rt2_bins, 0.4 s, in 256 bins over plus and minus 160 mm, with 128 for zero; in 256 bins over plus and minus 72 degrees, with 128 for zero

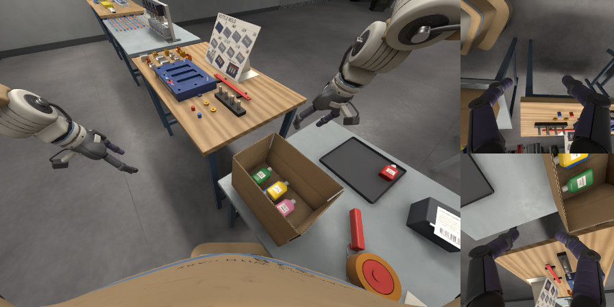R 468 -250 262, 25 6 -97, -17 98 1, 57, tips 0 -38 146, 0 37 147. L 381 332 190, 24 -19 -95, 70 71 3, 80, tips 0 48 146, 0 -48 147. Base. Head 0 52. Camera 97 1 590, 61 0 -79, 0 -100 0

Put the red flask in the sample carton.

0 148 61 112 109 123 173 138 128 128 128 128 128 128 128 128 128 128 128 128 93 128 128 128 128 128 128 128 128 128 128 128
